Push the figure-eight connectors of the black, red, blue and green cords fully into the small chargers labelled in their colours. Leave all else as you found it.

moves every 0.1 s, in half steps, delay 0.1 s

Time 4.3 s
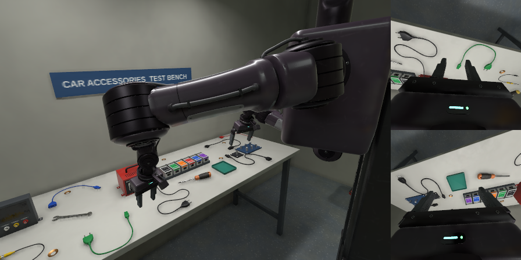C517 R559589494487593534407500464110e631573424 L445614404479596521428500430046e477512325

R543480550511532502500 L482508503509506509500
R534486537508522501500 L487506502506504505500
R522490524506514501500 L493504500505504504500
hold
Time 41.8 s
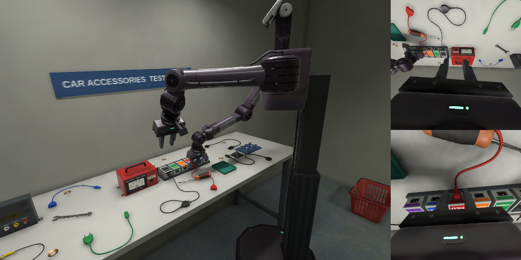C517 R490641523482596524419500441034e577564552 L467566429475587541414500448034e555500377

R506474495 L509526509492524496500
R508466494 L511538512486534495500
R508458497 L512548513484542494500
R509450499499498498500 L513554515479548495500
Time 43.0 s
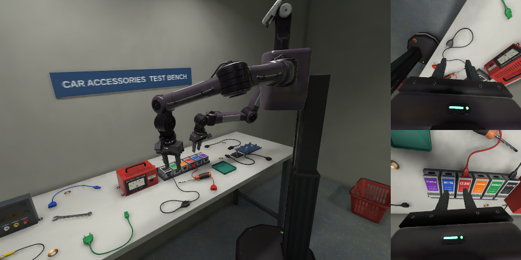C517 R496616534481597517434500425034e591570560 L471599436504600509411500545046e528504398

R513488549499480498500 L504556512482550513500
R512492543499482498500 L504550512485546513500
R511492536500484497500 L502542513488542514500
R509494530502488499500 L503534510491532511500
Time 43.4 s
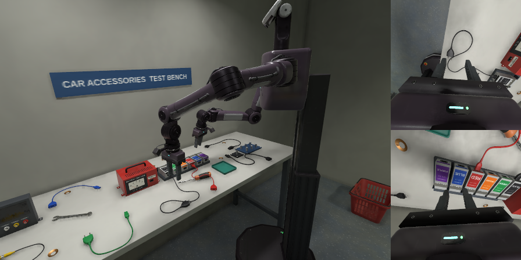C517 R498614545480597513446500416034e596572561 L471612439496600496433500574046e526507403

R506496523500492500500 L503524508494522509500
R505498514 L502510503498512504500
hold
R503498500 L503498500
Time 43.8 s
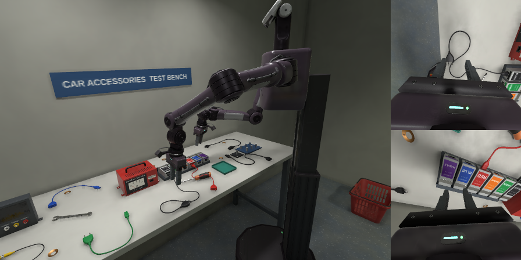C517 R499614549479597512450500413034e597572561 L471616440490599493445500583046e525508403

hold
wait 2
L504496502
hold
hold
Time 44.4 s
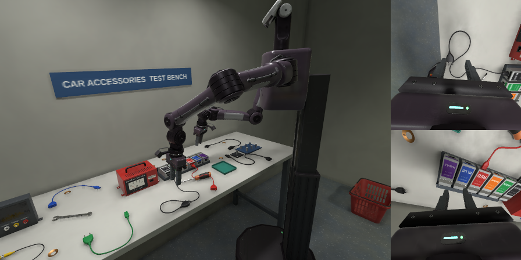C517 R499614548479597512450500413034e597572561 L471616440490599493445500583046e526508403

hold
B500501499
B501505497
B503510493
B505514489
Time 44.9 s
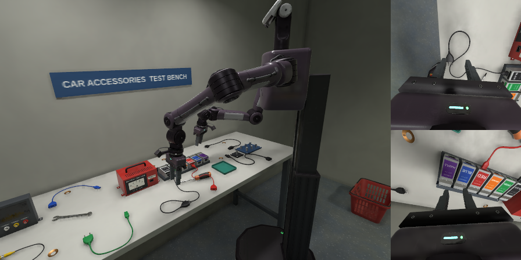C517 R499613548479597512449500414034e597572559 L470616440490599493445500584046e523508402

L500500497 B506519485
B507524481
B509528478
B510532475
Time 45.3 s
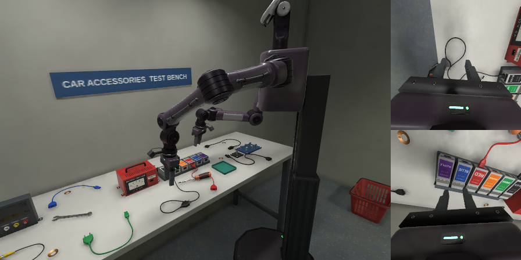C517 R496613546480597513444500417034e594572551 L461616440490599494450500587046e513508399

B511536471
B513539468
B515543466
B515546463
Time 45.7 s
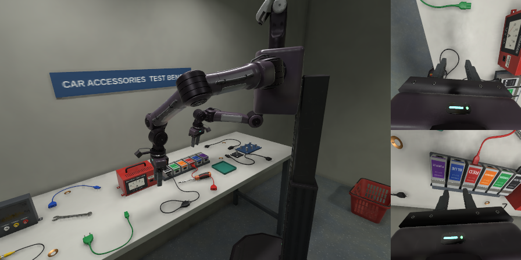C517 R492613542482597515437500423034e590572538 L446616440489599495459500591046e494508394

B516549460
B517552458
B518554457
B519556456
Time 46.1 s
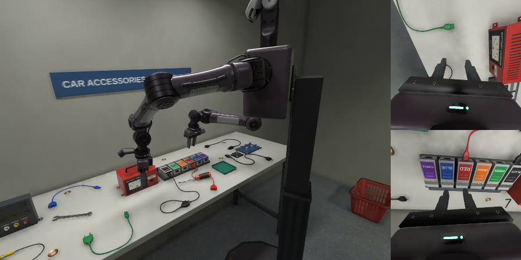C517 R485613538484597517427500431034e582572522 L427616443489599496471500596046e469508392

B520557455
B520558453
B520559452
B520560452
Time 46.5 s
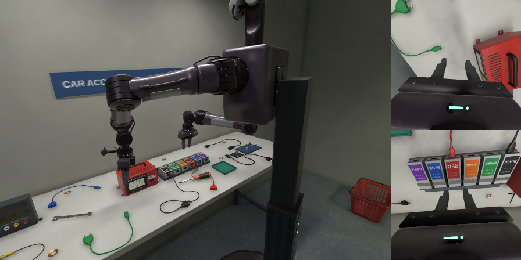C517 R477614535487597520418500443034e571572505 L406616449489599498485500599046e440508392

B520559452
L504498499501500502500 B520558453
B520558453
L503498500 B519557454
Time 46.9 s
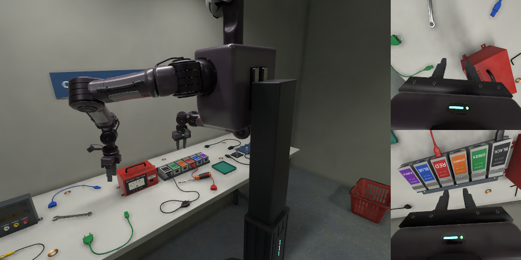C517 R469613533489597521411500455034e557572489 L386616458488599500499500600046e411508397

B519556456
B518554458
B517551459
B516548461
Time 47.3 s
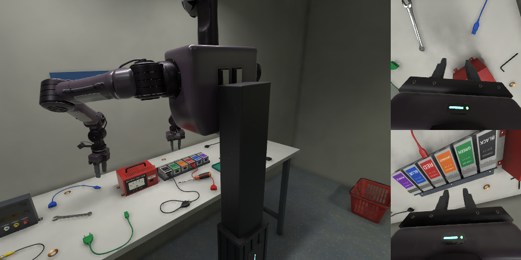C517 R460614532493597523405500467034e543572477 L368616468488599502513500599046e385508404

B515545463
B514543466
B513539469
B511535472
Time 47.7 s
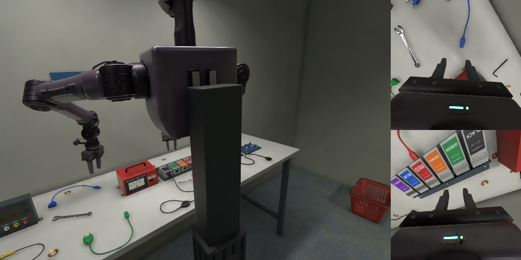C517 R454614532495597523403500478034e530572468 L356616479488599503523500597046e366508413

B510531475
B509527478
B507523482
B505518485
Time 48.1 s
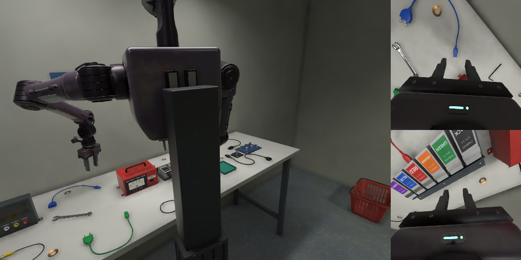C517 R450614533497597524401500484034e522572464 L348616486489599504530500595046e354508420

B504514489
B503509493
hold
hold
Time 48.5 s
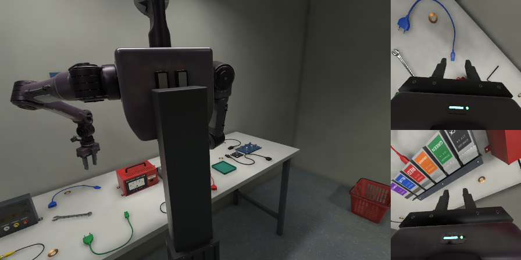C517 R449614533497597524401500487034e519572462 L346616489489599504532500595046e350508423

hold
L505522496498500494500
L503548493495498486500
L502566489493498480500
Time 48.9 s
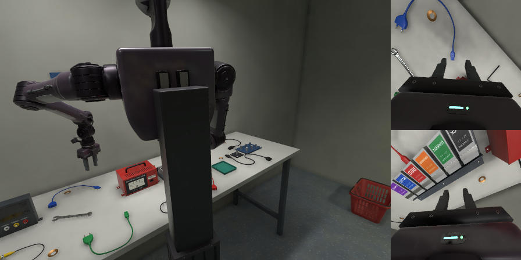C517 R450613533497597524401500487034e519572463 L347621488494600502532500595046e351511425

L503572490494498477500
L506568491493498480500
L507560493496498484500
L508552494496500488500
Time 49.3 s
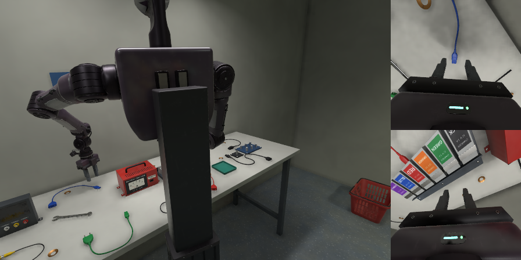C517 R449614533497597524401500487034e519572462 L347637487509600497530500595046e356520432

L505544494497500492500
L503536498
L502530496
L502524496
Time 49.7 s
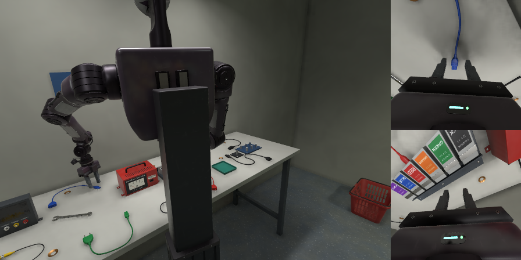C517 R449614533497597524401500487034e519572462 L347646486513599496530500595046e362527436

L503516498
hold
L503500498
hold
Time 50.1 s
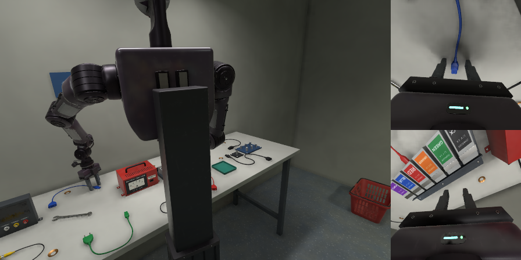C517 R449613533497597524401500487034e519572462 L347648486513599496530500595046e363529437

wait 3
L503498498500500500460
L503498498500500500460
L503498498500500500460
hold
hold
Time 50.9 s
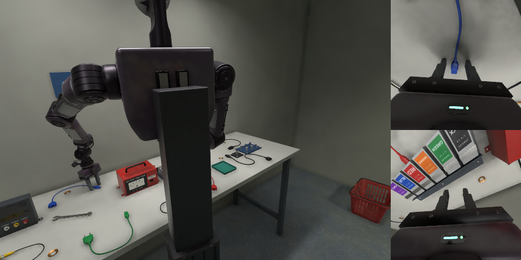C517 R449614533497597524401500487034e519572463 L347648486513599496530500595046e363529437

L503498498500500500460
hold
hold
hold
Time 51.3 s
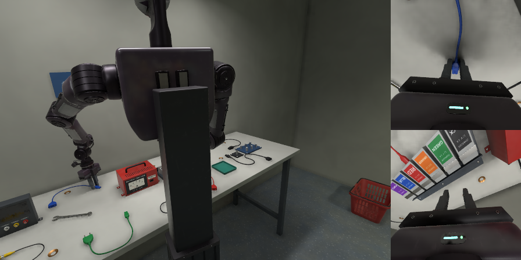C517 R449614533497597524401500487034e519572463 L347648486513599496530500595018e363529438

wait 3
L503482498
L502462496
L499438496500496500500
L494422492500488497500
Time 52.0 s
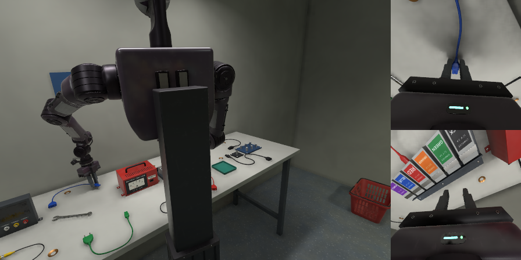C517 R449614533497597524401500487034e519572462 L347641486513599496529500596018e359524434

L482412486499472491500
L471410477497456485500
L464410474498448484500e472460458
L460408475500446483500
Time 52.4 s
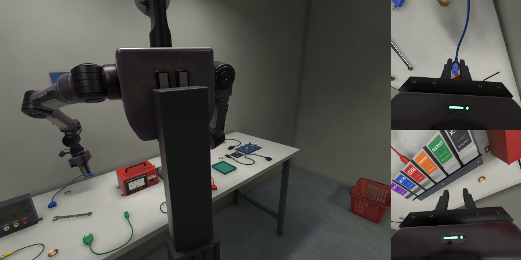C517 R449614533497597524401500487034e519572462 L340622482522598501499499600018e351514423

L461408476502446482500
L461410476503446483500
L461410476504446485500
L461408476507444485500
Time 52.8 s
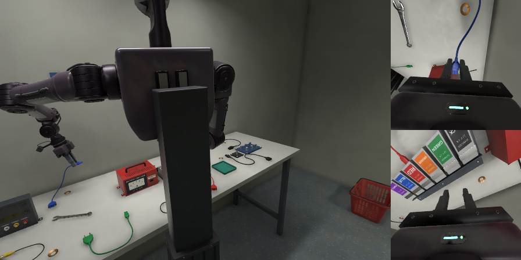C517 R449614533497597524401500487034e519572462 L331602477531594514459500591018e347508408

L462408478509444486500
L462406481511446487500
L462404481511446487500
L463404482512444489500
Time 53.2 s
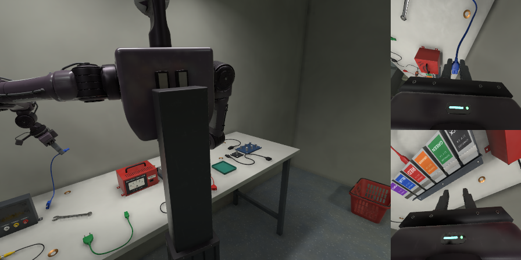C517 R449614533497597524401500487034e519572462 L321582473530589535424500565018e346503391

L467402485513444491500
L468402483516444491500
L472400485518444494500
L482396488516448496500
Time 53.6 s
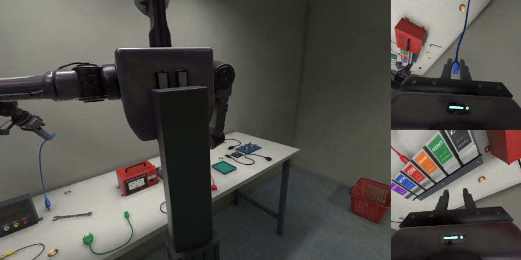C517 R449614533497597524401500487034e519572462 L313560469515582555404500527018e350500372

L503396493518454497500
L523400498518460497500e525506445
L545408505516472498500
L563418509516484501500
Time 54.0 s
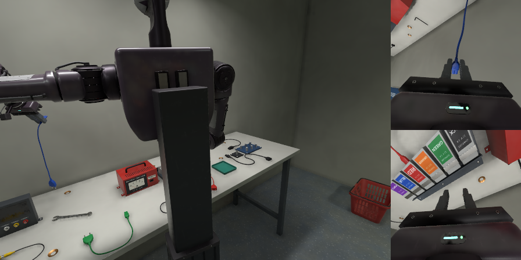C517 R449613533497597524401500487034e518572463 L317538469498574567400500498018e356500359

L577432514513492501500
L583438516512498499500
L579444514510500500500
L571450513510500500500
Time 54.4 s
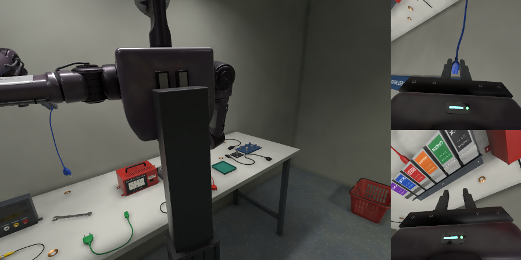C517 R449614533497597524401500487034e518572463 L334525472495568573400500493018e360501354

L559462510507502500500
L542472507506502501500
L522484504
hold
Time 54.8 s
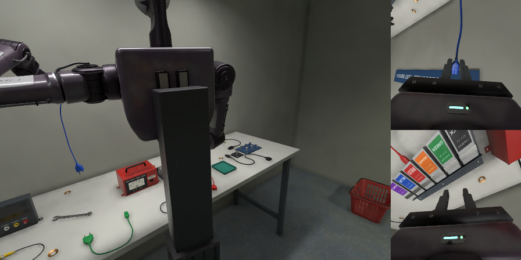C517 R449613533497597524401500487034e518572463 L342518474495564576400500494018e360502354

hold
L503498498
hold
hold
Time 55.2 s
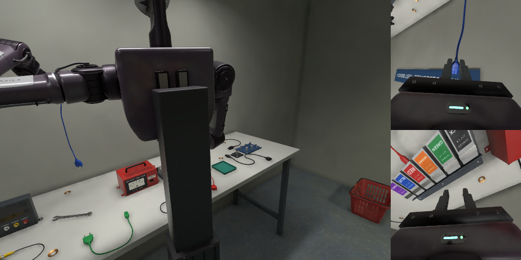C517 R449614533497597524401500487034e518572463 L342518474495564576400500494018e360502354

hold
hold
B500498500
B499492502
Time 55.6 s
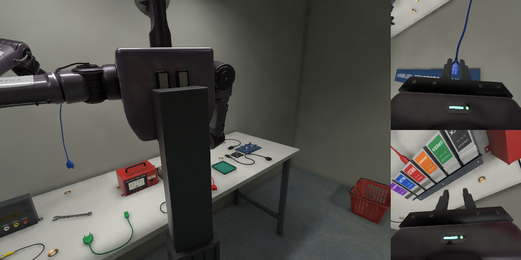C517 R449613533497597524401500487034e519572463 L342518474495564576400500494018e360502354

B497484504
B495476506
B493468507
B492461509
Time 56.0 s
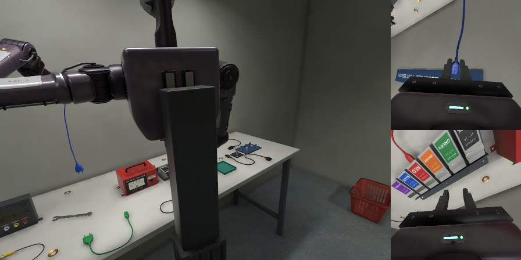C517 R457614534497597524401500485034e528572465 L351519474494564576400500492018e371502354

B491454510
B491449512
B490444513
B489440514
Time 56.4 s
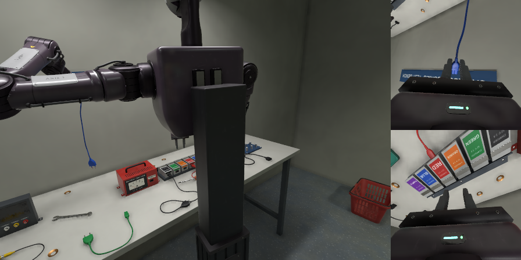C517 R474614538496597523402500482034e547572472 L371518474491564576401500489018e395502355

B488436515
B488434515
B487432515
B487432516
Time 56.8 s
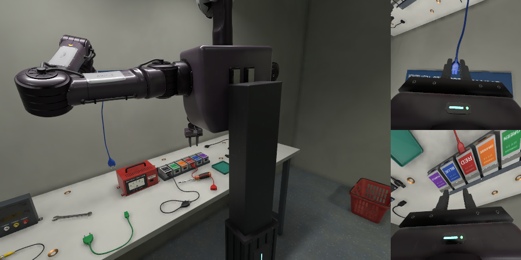C517 R497613545495597523403500477034e573572482 L397518476488564576401500484018e426502358

B487432516
B488434515
B488436515
B489440514
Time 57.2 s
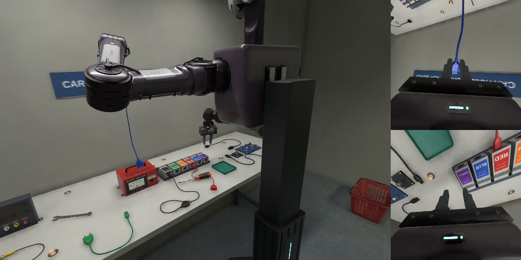C517 R520614552494597523404500472034e598572493 L423518478484564575402500479018e458502362

B490444513
B491448512
B491454511
B492461509
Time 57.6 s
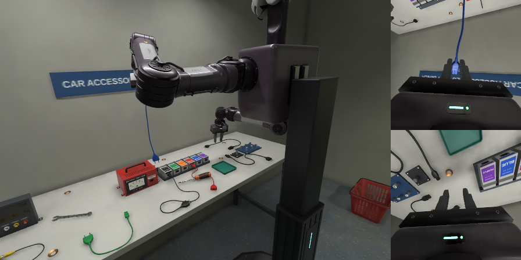C517 R537614559493597523405500469034e618572502 L443518482481564574403500476018e483502366

B494468507
B495476506
B497483504
B498491502
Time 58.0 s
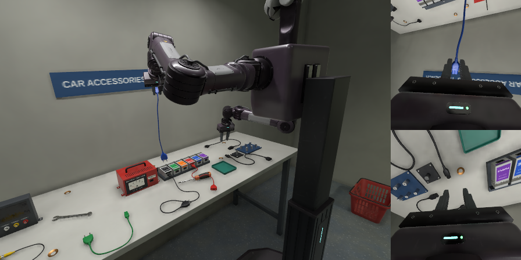C517 R546614562492597522406500467034e627572507 L454518483480564574403500474018e495502369

hold
hold
hold
hold
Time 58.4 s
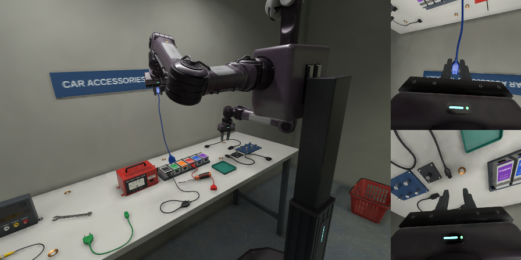C517 R546613562492597523406500467034e628572508 L453519483480564574403500474018e495502369

hold
hold
hold
hold
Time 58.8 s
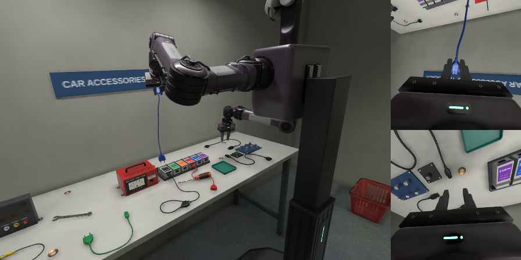C517 R546614562492597522406500467034e628572507 L454518483480564574403500474018e495502369

hold
hold
hold
hold
